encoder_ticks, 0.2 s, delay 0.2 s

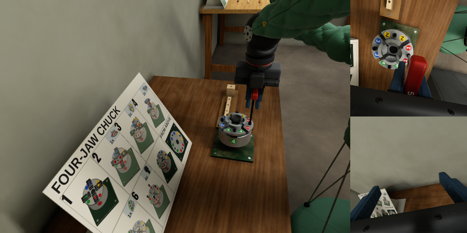R joints 56 76 3 131 -102 82 58, 550 -458 1308, 94 16 -29, 4 -93 -37, 110. L joints 148 17 -128 124 137 -56 148, 529 -37 997, 0 0 -100, -97 26 0, 15. Torso joints 479. Camera 711 543 1416, 6 -79 -61, -100 -2 -8
2687,2915,2078,3533,885,2983,2702,110,3735,2236,595,3453,3602,1413,3728,15,479

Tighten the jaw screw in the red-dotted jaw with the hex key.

2688,2915,2077,3533,885,2983,2702,110,3731,2234,592,3455,3598,1418,3730,0,479
